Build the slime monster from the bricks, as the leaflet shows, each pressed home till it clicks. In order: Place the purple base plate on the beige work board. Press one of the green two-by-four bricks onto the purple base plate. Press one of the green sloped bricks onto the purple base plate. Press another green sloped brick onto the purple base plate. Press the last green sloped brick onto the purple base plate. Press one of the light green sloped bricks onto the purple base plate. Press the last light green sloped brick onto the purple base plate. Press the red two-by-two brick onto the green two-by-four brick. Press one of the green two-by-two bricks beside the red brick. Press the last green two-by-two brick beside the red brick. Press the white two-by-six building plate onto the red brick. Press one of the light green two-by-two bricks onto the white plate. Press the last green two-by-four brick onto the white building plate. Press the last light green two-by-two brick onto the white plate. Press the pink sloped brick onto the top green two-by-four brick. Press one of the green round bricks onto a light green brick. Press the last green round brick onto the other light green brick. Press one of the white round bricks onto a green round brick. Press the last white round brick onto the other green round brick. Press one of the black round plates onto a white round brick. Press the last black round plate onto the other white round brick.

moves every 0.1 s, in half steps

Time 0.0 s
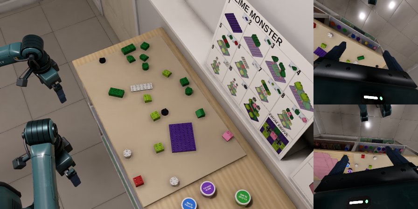C556 R427733350500600500431500572110e435706280 L402742428500600500430500572110e331706415

hold
B502502498
B507506494
B515511489
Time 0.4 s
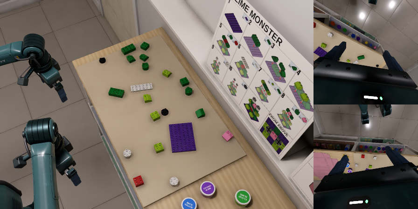C556 R428733351500600500432500573110e435706281 L404742430501600500431500573110e332706416

B522517483
B529522478
B534526474
B538529471
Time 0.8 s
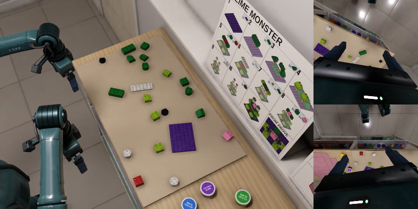C556 R432733362500600500437500578110e434706290 L414742442501600500437500577110e340706432

B541532469
B544533467
B544533467
B543533467
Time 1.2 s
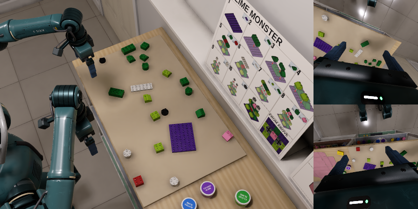C556 R440733377500600500446500584110e435706305 L430742458500600500445500583110e355706455

B542532468
B538529471
B533525475
B528521478
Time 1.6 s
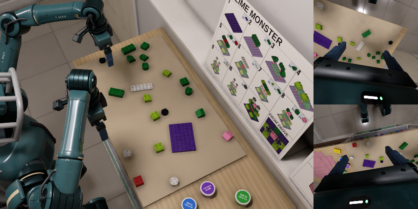C556 R448733389500600500453500588110e436706318 L445742470500600500452500588110e371706475

B522517483
B515512489
B508506494
hold
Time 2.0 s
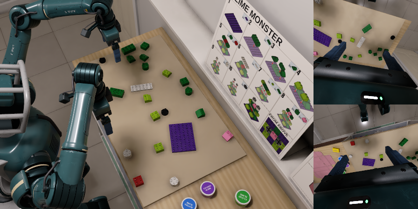C556 R451733393500600500456500590110e437706324 L451742475500600500455500589110e378706483

hold
hold
hold
hold
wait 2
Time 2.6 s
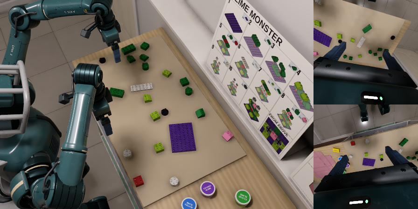C556 R450733392500600500456500590110e437706323 L450742474500600500455500589110e378706483

R500492500e500492500 L500492500e500492500
R500480500e500480500 L500480500e500480500
R500468500e500468500 L500468500e500468500
R500458500e500460502 L500458500e500462498
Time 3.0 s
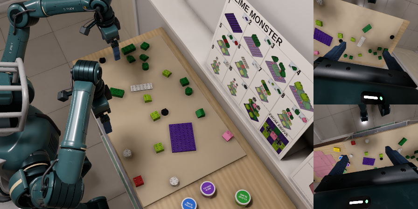C556 R451729392500600500456500590110e437702324 L450738474500600500455500589110e378702483

R500448500e499458504 L500448500e503458497
R498452500e500458502 L500452500e502460498
R500460500e500460500 L500460500e500460500
R500464500e500460500 L500464500e500460500
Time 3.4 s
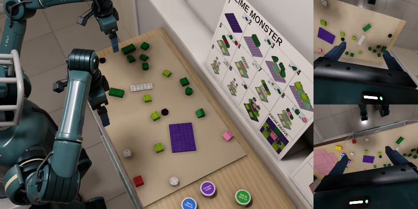C556 R450718392500600500456500590110e437692324 L450727474501600500455500589110e379693482

R500462500e500460500 L500462500e500460500
R500460500e500460500 L500460500e500460500
R500458500e500460500 L500458500e500460500
R500462500e500460500 L500462500e500460502
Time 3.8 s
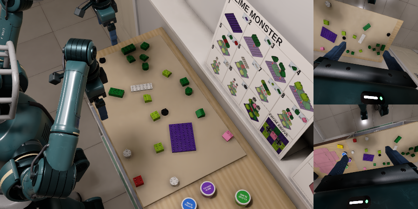C556 R450709392500600500456500590110e437683324 L450718474500600500455500589110e379684482

R500462500e500460500 L500462500e500460500
R500462500e500460500 L500462500e500460500
R500462500e500460500 L500462500e500460502
R500468500e503462497 L500468500e497460503
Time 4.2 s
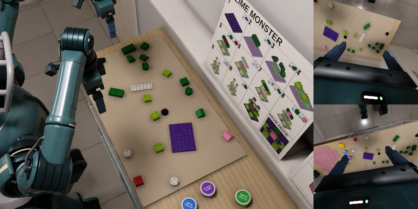C556 R450701392500600500456500590110e437674324 L450710474500600500455500589110e379675482

R500482500e503472497 L500482500e497470503
hold
hold
hold
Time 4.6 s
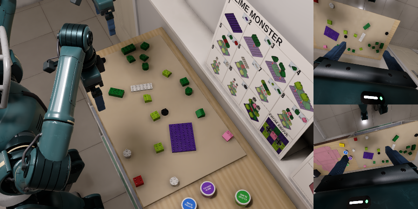C556 R451699392500600500456500590110e437671323 L450708474500600500455500589110e378671483

hold
R509508504500508502500 L500508508500488502460e504508511
R521524509499518504500 L502520519497472503460e505516522
R538550515499530506500 L506546538495448505460e505522532
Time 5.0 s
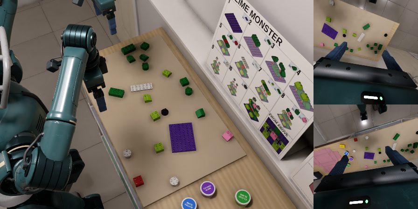C556 R453701393498600500462500592110e438671324 L450710476499600499446501584101e379673485

R553574520496542509500e536520512 L507566551494428507460e505530542
R560584524497550512500e550530516 L507576557492418508466e504540552
R564586525499554512500e545530517 L508578561490412506500e501548560
R564586525501554513500 L506578561489410504500e492552562
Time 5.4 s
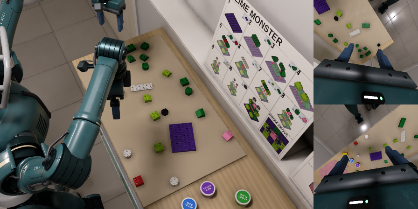C556 R465719398490599500498500600110e447677328 L452726488497600491407500538065e380681496

R562584525502554511500e546538515 L505576561489412502500e486554560
R562584525502554511500e549544511 L506578561488412499500e480556561
R564586525504554511500e547548511 L507580559488410499500e474558560
R562588525506554510500e543550508 L506580561488410497500e468556552
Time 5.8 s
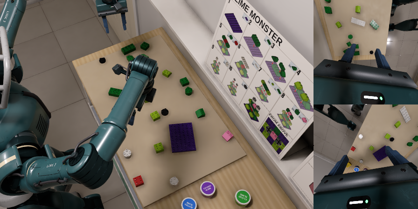C556 R479738404482598507539501592110e458686331 L453744502506598482404500470058e375694510

R562588525508554510500e542556504 L506578561489410493500e463552545
R563588523508554508500e540560503 L506578561492410492500e460548538
R564588525508554508500e531552507 L506580561492410490500e461546534
R564586525510554509500e526546510 L506580561494412490500e464548531
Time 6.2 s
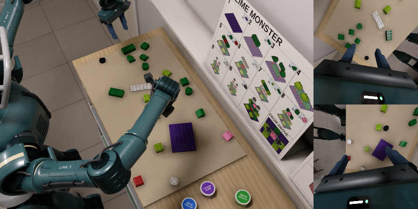C556 R493759409480596521573500568110e466698333 L455762516524596485446500416058e367705519

R562588525511554507500e527556506 L506580561496410489500e472544524
R562590525511554505500e525558506 L507582559497410487500e477542519
R562588525512552503500 L507582559499412487500e488544516
R558588524510548502500 L505582557501418488500e500538510
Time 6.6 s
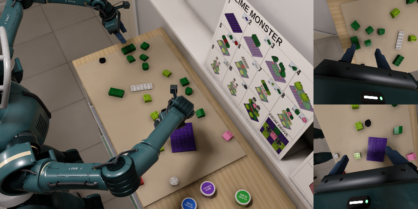C556 R507779414488593535594500533110e472710335 L456780529536593504511500401058e362715523

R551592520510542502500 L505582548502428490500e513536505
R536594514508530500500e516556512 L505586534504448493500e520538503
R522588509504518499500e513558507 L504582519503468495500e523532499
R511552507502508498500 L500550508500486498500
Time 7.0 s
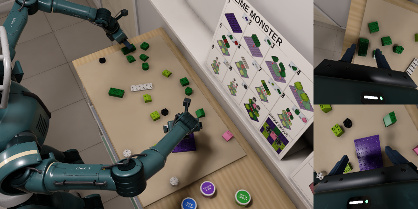C556 R515799417496591541600500509110e475722339 L457799537537591521549500413058e366723524

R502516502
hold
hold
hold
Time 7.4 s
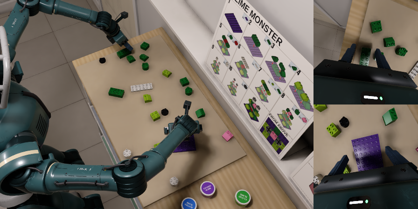C556 R515801418497591542600500508110e475724339 L456801537537591521550500414058e367724524

R502510498500502500500 L490500490500498500482e489506504
R505522495 L478500481500494500500e478512507
R503526497 L476502478
R502524500 L480506481500496500500
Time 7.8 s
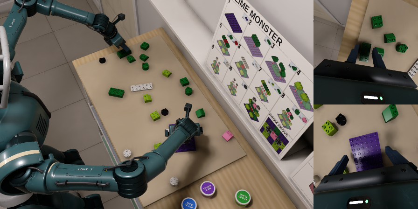C556 R516805417497591542600500508110e476726339 L453801534536591522553500415040e363725525

R502522500 L488506489
R500522500
R500518500
R500512500500500500472
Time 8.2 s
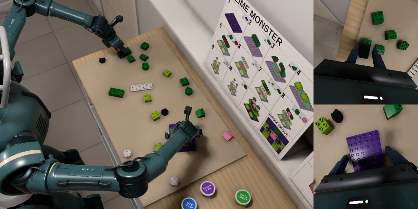C556 R516810417497591542600500508110e476729340 L451802532536591523554500416040e362725525

hold
hold
hold
R500500500
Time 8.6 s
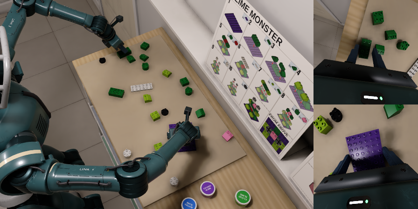C556 R516811417497591542600500508095e476729340 L451802532536591523554500416040e362725525

hold
R500498500
R500490500
R500478500
R500466500
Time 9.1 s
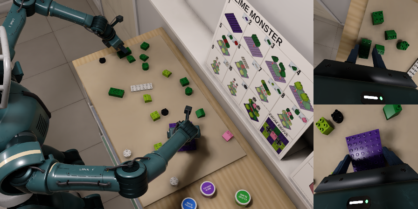C556 R516808417497591542600500508094e476728340 L451802532536591523554500416040e362725525

R496460501
R482466506
R464478512500502500500
R433490524500504500500e494476488
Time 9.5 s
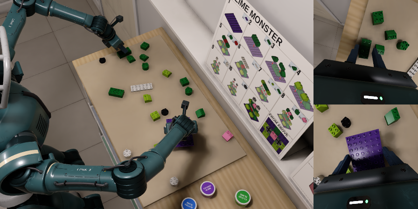C556 R512801419497591542600500507094e475722338 L451802532536591523554500416040e362725525

R406496534500506500500e494476490
R391496538500508500500e496476501
R386498541500508502500e497478512
R383500543500510502500e499480524
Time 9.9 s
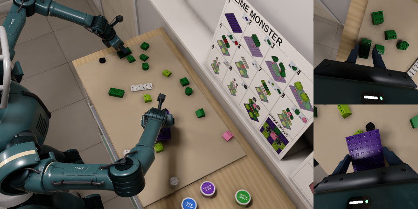C556 R489800427500591542600500502094e474717338 L451802532536591523554500416040e362725525

R383502543500510500500e500488535 L500500500
R393502539500508500500e500488543
R408504532502506502500
R435508524502506502500
